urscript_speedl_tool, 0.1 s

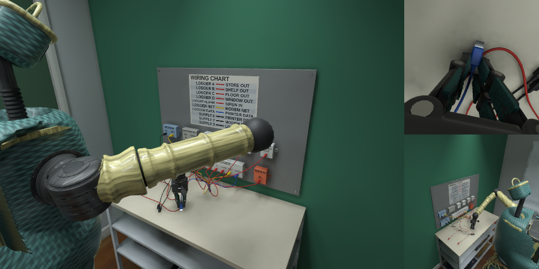R -128 739 1016, -1 99 15, -100 0 -7, 15. Camera 766, -1 34 94, 100 2 0

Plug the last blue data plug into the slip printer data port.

speedl(in_tool([0.000, 0.000, 0.000, 0.00, 0.00, 0.00]), a=5)
rq_move(255)
